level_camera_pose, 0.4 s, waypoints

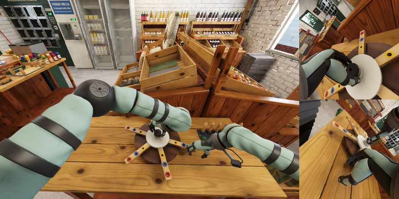R 219 523 253, 0 100 0, -95 0 32, 42, tips 13 12 105, 17 67 106, 4 67 105. L 40 479 346, -1 100 -1, 77 0 -63, 43, tips 13 -11 105, 18 -67 105, 3 -68 105. Base. Head 1 32. Camera 1413, 0 61 79, 100 0 0
R555631313500600500405500532042t500500500i500500500m500500500 L510620336499600499577500437043t500500500i500500500m500500500 B500500500 E500500

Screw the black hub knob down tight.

Rm500499500 L510620337499600499579500438043
